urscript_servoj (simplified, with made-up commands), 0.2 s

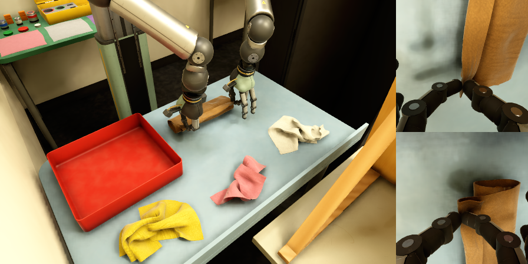R joints 69 0 -115 43 -67 12 -42, 517 -63 57, -24 0 -97, -97 0 24, 0, tips 0 -9 145, 23 78 145, 0 6 147, -23 78 145. L joints 65 16 -99 53 -73 -2 130, 518 161 63, -22 0 -97, -97 -4 22, 0, tips 0 10 145, 23 -78 145, 0 -7 147, -23 -78 145. Torso joints 914. Base. Camera 1103 -440 714, -58 41 -70, 60 80 -2
right: servoj([1.2016, -0.0036, -2.0125, 0.7567, -1.1618, 0.2156, -0.7370])
right: rq_move(255)
right: set_thumb([0.000, -0.009, 0.145])
right: set_index([0.023, 0.078, 0.145])
right: set_middle([0.000, 0.006, 0.147])
right: set_ring([-0.023, 0.078, 0.145])
left: servoj([1.1338, 0.2841, -1.7286, 0.9265, -1.2716, -0.0349, 2.2645])
left: rq_move(255)
left: set_thumb([0.000, 0.010, 0.145])
left: set_index([0.023, -0.078, 0.145])
left: set_middle([0.000, -0.007, 0.147])
left: set_ring([-0.023, -0.078, 0.145])
set_torso([0.914])
set_base([0.000, 0.000, 0.0000])

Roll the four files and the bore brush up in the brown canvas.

right: servoj([1.1917, -0.0120, -2.0195, 0.7388, -1.1523, 0.2169, -0.7416])
right: set_thumb([0.000, 0.006, 0.137])
right: set_middle([0.000, -0.018, 0.134])
left: servoj([1.1267, 0.2790, -1.7320, 0.9133, -1.2621, -0.0364, 2.2570])
left: set_thumb([0.000, -0.006, 0.137])
left: set_middle([0.000, 0.018, 0.134])
left: set_ring([-0.023, -0.079, 0.145])
set_base([0.000, 0.000, 0.0001])
